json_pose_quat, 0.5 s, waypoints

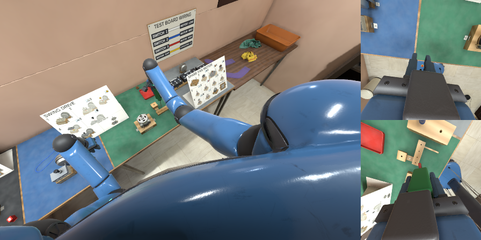R 668 -105 1108, 5 -5 -100, -70 -71 0, 46. L 461 354 1048, 20 5 -98, 21 -98 0, 22. Base. Camera 91 -26 1740, 45 -19 -87, -39 -92 0
{"right": {"position": [0.668, -0.105, 1.108], "rotation": [0.012, 0.925, -0.379, 0.033], "gripper": 0.046}, "left": {"position": [0.461, 0.354, 1.048], "rotation": [0.012, -0.989, -0.105, -0.105], "gripper": 0.022}, "base": [0.000, 0.000, 0.000]}

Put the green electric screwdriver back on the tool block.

{"right": {"position": [0.672, -0.257, 1.086], "rotation": [0.022, 0.794, -0.607, 0.036], "gripper": 0.036}}
